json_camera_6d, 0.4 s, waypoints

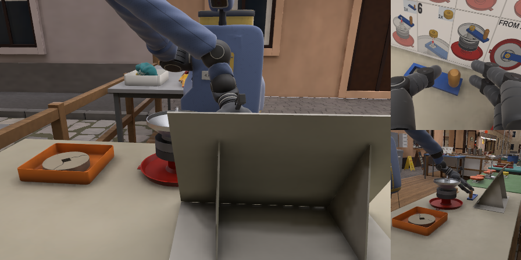R 131 77 711, 18 80 -57, -98 8 -20, 52, tips 0 -38 176, 15 37 178, -15 37 178. Base. Camera 1185, 0 -95 -32
{"arm": {"position": [0.131, 0.077, 0.711], "rotation": [0.115, -0.594, -0.796, -0.977, 0.077, -0.199], "gripper": 0.052, "thumb": [0.000, -0.038, 0.176], "index": [0.015, 0.037, 0.178], "middle": [-0.015, 0.037, 0.178]}, "base": [0.000, 0.000, 0.000]}

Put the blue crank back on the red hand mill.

{"arm": {"position": [0.131, 0.105, 0.721], "rotation": [0.114, -0.596, -0.795, -0.977, 0.078, -0.198], "gripper": 0.052, "thumb": [0.000, -0.038, 0.176], "index": [0.015, 0.037, 0.178], "middle": [-0.015, 0.038, 0.178]}, "base": [0.000, 0.000, 0.000]}
